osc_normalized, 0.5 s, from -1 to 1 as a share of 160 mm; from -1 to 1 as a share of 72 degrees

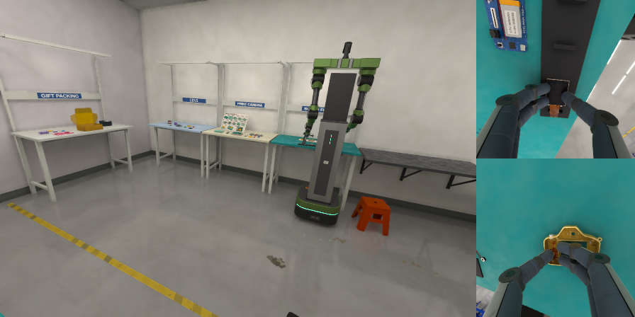R 336 -61 823, -6 21 -98, 29 -93 -22, 5, tips 0 -12 146, 12 11 146, -12 11 147. L 209 269 825, -2 17 -99, -99 -12 0, 18, tips 0 18 146, 12 -17 147, -12 -17 147. Base. Camera -2362 141 1369, 89 34 -31, 38 -92 5

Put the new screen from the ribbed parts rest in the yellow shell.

[0.045, -0.240, 0.125, -0.037, 0.001, -0.040, 0.91, 0.000, 0.000, 0.000, 0.000, 0.000, 0.000, 0.000, 0.000, 0.000, 0.027, -0.075, 0.142, -0.007, -0.029, -0.094, 0.95, 0.000, 0.000, 0.000, 0.000, 0.000, 0.000, 0.000, 0.000, 0.000, 0.000, 0.000, 0.000]
